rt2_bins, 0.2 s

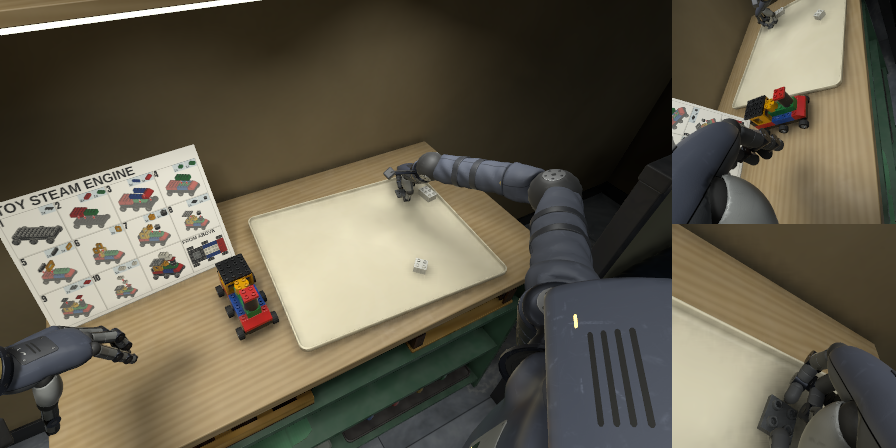R 463 -749 8, 4 -6 -100, 62 -78 7, 12, tips 17 28 106, 18 66 108, 6 44 74, -10 40 66, -21 39 59. L 614 131 254, 0 0 -100, 8 100 0, 96, tips 15 12 123, 21 -106 124, 4 -106 125, -13 -107 122, -28 -104 102. Base. Camera 216 192 818, 32 -63 -71, -89 -46 2

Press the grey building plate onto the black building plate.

0 128 128 128 128 128 128 241 128 130 128 128 125 128 128 128 128 128 128 128 128 128 128 128 128 128 128 128 128 0 128 128 128 128 128 128 128 128 128 128 128 128 128 128 128 128 128 128
